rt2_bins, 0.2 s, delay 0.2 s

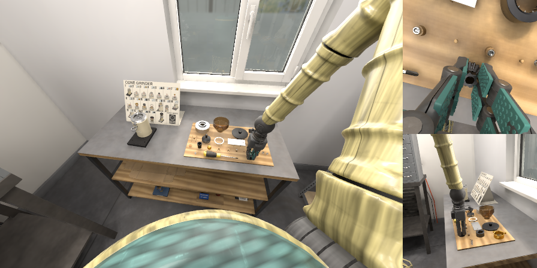R 508 -418 37, 1 0 -100, -39 -92 -1, 17. Camera 129 -22 666, 69 -18 -70, -26 -97 0

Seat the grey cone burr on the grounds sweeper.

0 128 128 136 128 128 128 224
